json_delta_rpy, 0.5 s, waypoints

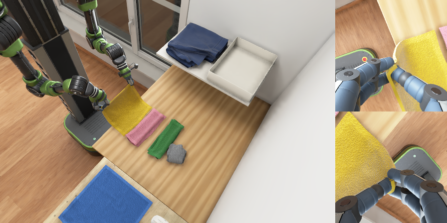R 403 -70 172, 0 -1 -100, -63 -77 1, 0, tips 0 -4 144, 12 4 147, -12 1 145. L 398 173 171, 10 19 -98, 91 -41 1, 0, tips 0 6 146, 12 -5 146, -12 -6 147. Base. Camera 1077 -370 1241, -30 43 -85, 77 64 5

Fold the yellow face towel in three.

{"right": {"position": {"x": 42.8, "y": 2.5, "z": 2.5}, "rotation": {"roll": 0.1, "pitch": -0.4, "yaw": -0.1}, "thumb": {"thumb_x": 0.0, "thumb_y": 26.8, "thumb_z": -17.9}, "index": {"index_x": 0.0, "index_y": -26.2, "index_z": -15.8}, "middle": {"middle_x": 0.0, "middle_y": -20.5, "middle_z": -11.6}}, "left": {"position": {"x": 34.0, "y": 2.4, "z": 2.7}, "rotation": {"roll": 0.0, "pitch": 0.4, "yaw": -0.1}, "thumb": {"thumb_x": 0.0, "thumb_y": -31.2, "thumb_z": -20.8}, "index": {"index_x": 0.0, "index_y": 23.8, "index_z": -14.0}, "middle": {"middle_x": 0.0, "middle_y": 25.1, "middle_z": -14.3}}, "base": {"forward": 0.6, "left": -0.1, "turn_left": 0.0}}
